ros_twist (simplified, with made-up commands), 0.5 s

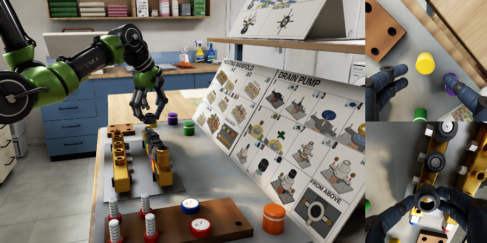R 512 95 134, -3 -1 -100, -93 -37 3, 29, tips 0 -23 145, 12 23 146, -12 23 146. L 554 359 108, 0 0 -100, 76 65 0, 54, tips 0 36 145, 12 -35 146, -12 -35 146. Base. Camera 404 -755 377, 23 93 -30, 97 -25 -2

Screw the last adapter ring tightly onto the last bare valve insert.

right_twist: {linear: {x: -0.002, y: 0.003, z: -0.030}, angular: {x: 0.01, y: -0.05, z: 0.00}}
right_gripper: {position: 0.014}
right_thumb: {thumb_x: 0.000, thumb_y: 0.000, thumb_z: 0.000}
right_index: {index_x: 0.000, index_y: 0.000, index_z: 0.000}
right_middle: {middle_x: 0.000, middle_y: 0.000, middle_z: 0.000}
left_twist: {linear: {x: 0.000, y: 0.000, z: 0.000}, angular: {x: 0.00, y: 0.00, z: 0.00}}
left_gripper: {position: 0.054}
left_thumb: {thumb_x: 0.000, thumb_y: 0.000, thumb_z: 0.000}
left_index: {index_x: 0.000, index_y: 0.000, index_z: 0.000}
left_middle: {middle_x: 0.000, middle_y: 0.000, middle_z: 0.000}
cmd_vel: {linear: {x: 0.000, y: 0.000}, angular: {z: 0.000}}
